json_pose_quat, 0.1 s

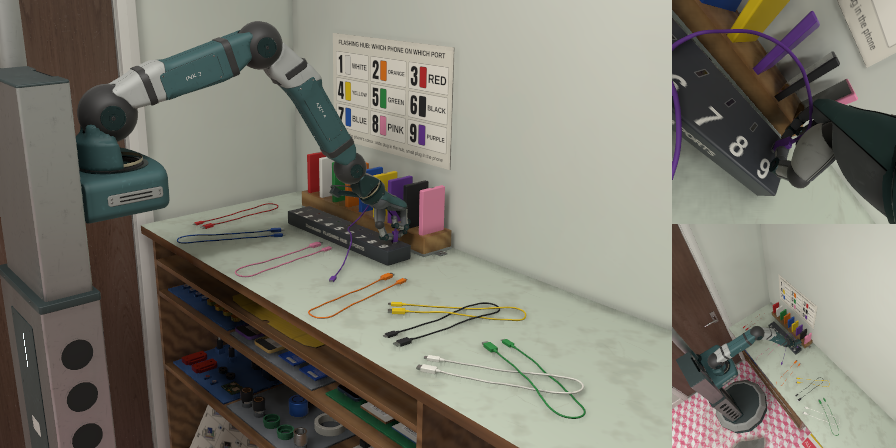R 705 -124 49, 6 -18 -98, 100 2 6, 4, tips 18 33 105, 18 60 108, 6 46 62. Base. Camera -550 -1573 732, 56 76 -32, 80 -60 -1
{"arm": {"position": [0.705, -0.124, 0.049], "rotation": [0.085, 0.698, 0.710, -0.043], "gripper": 0.004, "thumb": [0.018, 0.033, 0.105], "index": [0.018, 0.060, 0.108], "middle": [0.006, 0.046, 0.062]}, "base": [0.000, 0.000, 0.000]}

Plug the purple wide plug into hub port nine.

{"arm": {"position": [0.704, -0.123, 0.039], "rotation": [0.084, 0.697, 0.711, -0.045], "gripper": 0.000, "thumb": [0.019, 0.048, 0.098], "index": [0.021, 0.043, 0.099], "middle": [0.007, 0.046, 0.062]}}
